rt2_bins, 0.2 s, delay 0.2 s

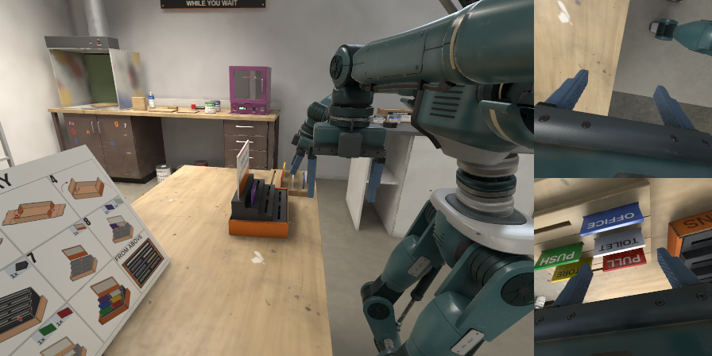R 439 -258 93, 34 1 -94, -1 100 1, 93. L 341 217 206, -1 0 -100, -100 2 1, 94. Base. Camera 416 673 399, 12 -93 -36, -99 -14 2

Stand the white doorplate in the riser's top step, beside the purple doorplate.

0 128 128 127 128 128 128 40 128 128 128 128 128 128 36 128 128 128
